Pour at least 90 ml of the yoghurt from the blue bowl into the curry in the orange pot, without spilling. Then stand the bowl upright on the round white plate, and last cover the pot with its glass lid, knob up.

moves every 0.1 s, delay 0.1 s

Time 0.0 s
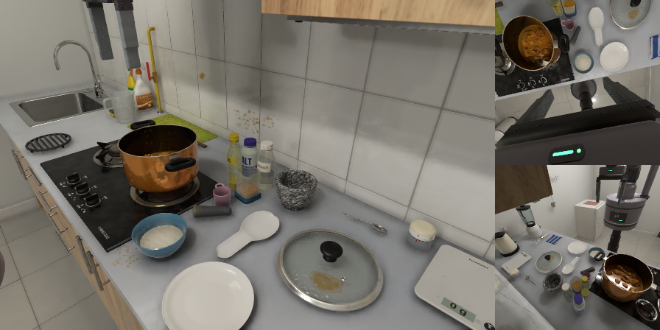C530 R437526406500600500570500429110e384426356

hold
R500502500
R500506500e500505500
R500511500e500512500
R500516500e499517499
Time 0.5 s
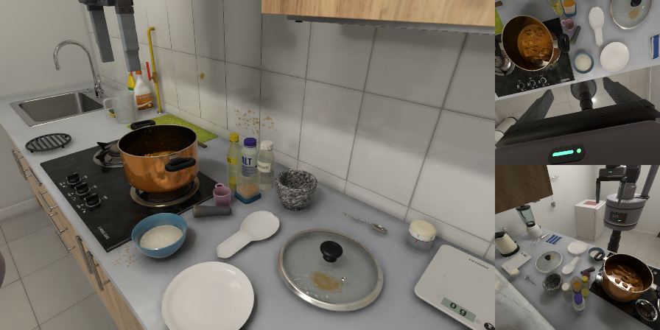C530 R437529406500600500570500429110e384428356

R500520500e500520500
R500524500e501521501
R500525500e501521501
R500523500e500521500
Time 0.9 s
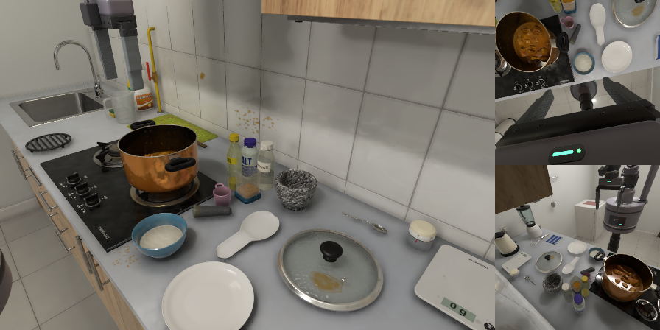C530 R437538406500600500570500429110e384435356

R500520500e500521500
R500520500e500520500
R500519500e500520500
R500520500e500520500
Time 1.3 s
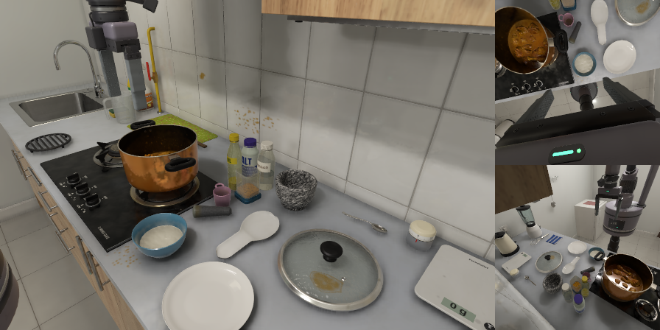C530 R437548406500600500570500429110e384446357

R500521500e500520500
R500520500e500520500
R500519500e500520500
R500518500e500520500
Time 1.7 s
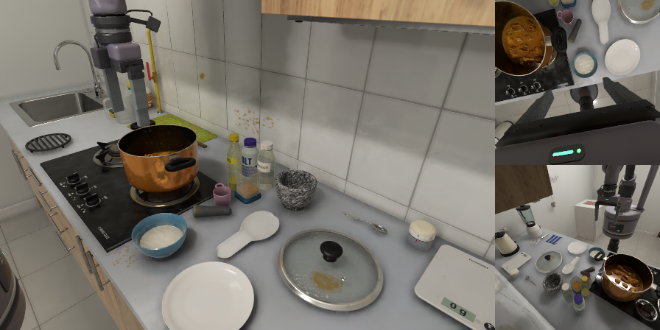C530 R437556406500600500570500429110e384453357

R500519500e500520500
R500520500e500520500
R500521500e500520500
R500520500e500520500
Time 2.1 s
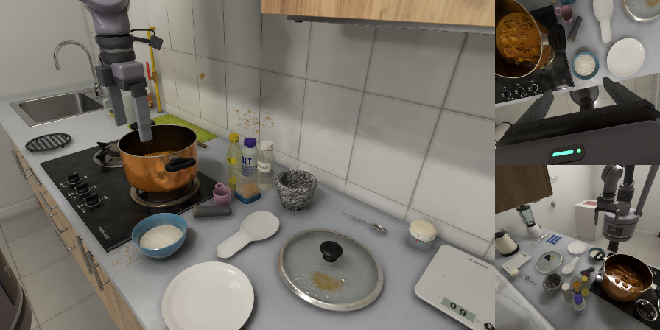C530 R437565406500600500570500429110e384462357

R500519500e500520500
R500519500e500520500
R500519500e500520500
R500516500e499519499
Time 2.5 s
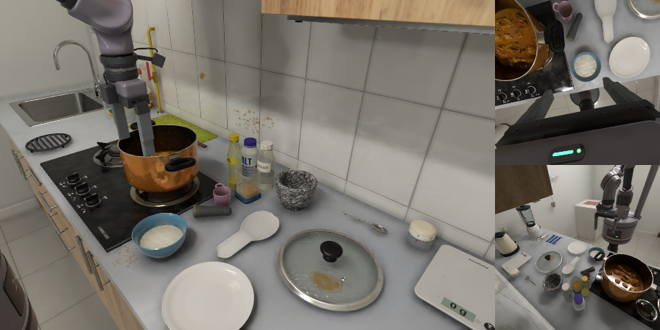C530 R437573406500600500570500429110e384470357

R500511500e498516498
hold
hold
R500501500
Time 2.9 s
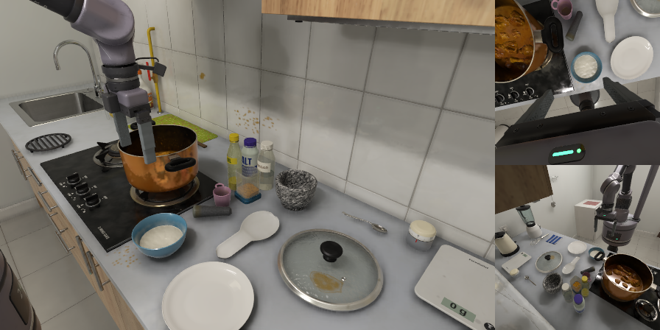C530 R437577406500600500570500429110e384477356

hold
hold
R503505497501500501500
R508510492502500502460
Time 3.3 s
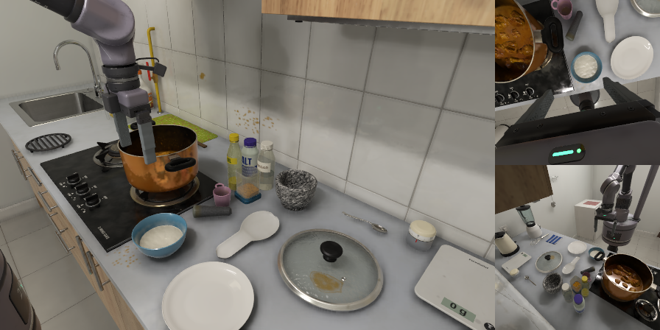C530 R437578406499600501570501429110e384477356

R515519486504500504460
R521527481505500505460
R524533478506500506500
R525537477507500506500
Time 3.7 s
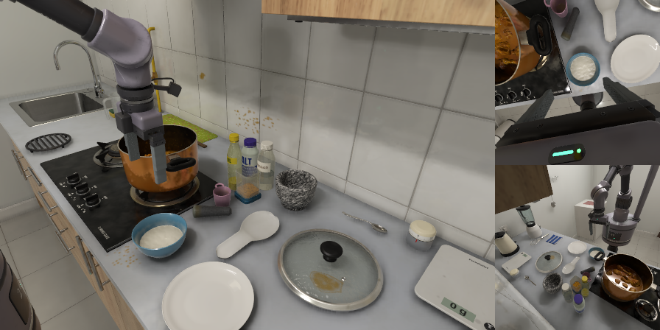C530 R445589398491599508570512429089e394481355

R524541477507500506460
R522543479506500505478
R518546483505500504500
R513546487504501503500
